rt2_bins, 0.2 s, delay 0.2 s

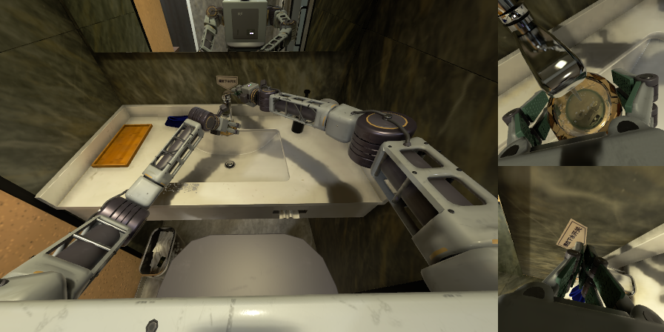R 916 40 180, 81 56 -19, -6 -25 -97, 5. L 809 92 47, 70 -32 -64, -41 -91 0, 103. Camera 107 -1 541, 66 -1 -75, -2 -100 0

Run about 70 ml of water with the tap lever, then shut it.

0 128 128 128 128 128 128 255 128 128 128 128 128 128 59
